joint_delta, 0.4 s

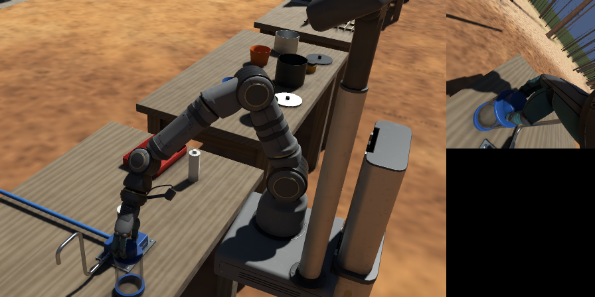R joints -13 18 19 116 47 36 -95, 364 286 152, 0 0 -100, 3 100 0, 36, tips 12 13 105, 18 63 105, 3 62 106. Torso joints 568. Base. Camera -116 993 1003, 28 -79 -55, -92 -38 7

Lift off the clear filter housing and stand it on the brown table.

R500506502501504494494506t500496500i500503500m500503500 B500500500
